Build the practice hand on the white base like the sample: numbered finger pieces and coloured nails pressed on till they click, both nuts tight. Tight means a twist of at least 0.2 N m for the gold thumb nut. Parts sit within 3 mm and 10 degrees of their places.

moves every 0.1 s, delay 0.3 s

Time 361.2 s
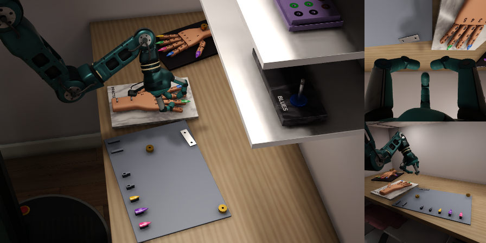C546 R497810572549586513528469591025t500479637i518510636m482510637e418778557

R490500459518531493500
R490500459518531495500
R489501457518531496500
R489501457518531496500
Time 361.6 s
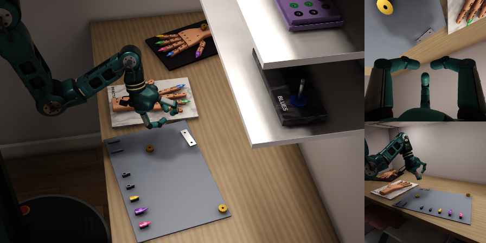C546 R492811555567574507557443559025t500479637i518510636m482510637e406782548

R490500457519531496500
R490500456519531497500
R490500456518531497500
R490500456518531498500
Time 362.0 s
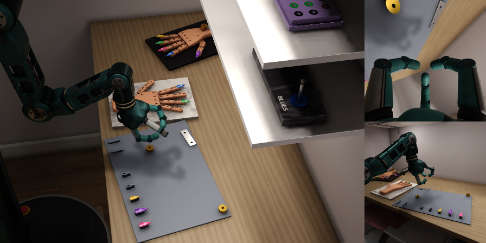C546 R487811533572569493569428503025t500479637i518510636m482510637e397784543

R490500457518531498500
R490499457518531498500
R490499457518531498500
R490500457518531499500
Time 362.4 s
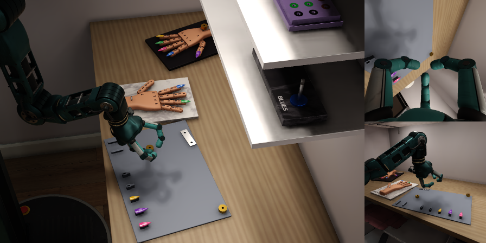C546 R482811514568570479555431453025t500479637i518510636m482510637e396784540

R490500458518531500500
R491499459518531501500
R492500459519531503500
R493510462519529507500
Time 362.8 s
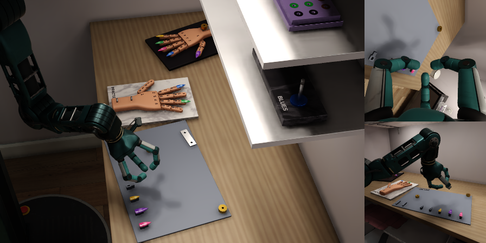C546 R478811497559575470527447420025t500479637i518510636m482510637e398784536

R494522467520526512500
R496534476519519516500
R499543485516511517500
R500542492514506517500
